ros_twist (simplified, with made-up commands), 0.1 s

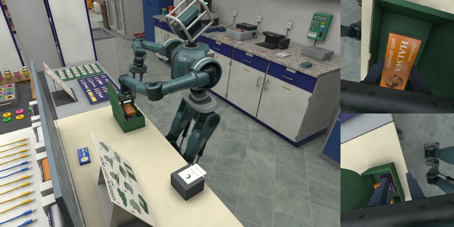R 329 -212 214, 17 -1 -99, -99 0 -17, 40. L 442 -83 99, 0 -2 -100, 100 7 0, 55. Base. Camera 740 1242 906, -35 -77 -54, -91 42 -1

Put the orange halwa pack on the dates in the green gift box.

right_twist: {linear: {x: 0.000, y: 0.000, z: 0.000}, angular: {x: 0.00, y: 0.00, z: 0.00}}
right_gripper: {position: 0.040}
left_twist: {linear: {x: 0.005, y: 0.002, z: -0.152}, angular: {x: 0.00, y: 0.00, z: 0.00}}
left_gripper: {position: 0.053}
cmd_vel: {linear: {x: 0.000, y: 0.000}, angular: {z: 0.00}}
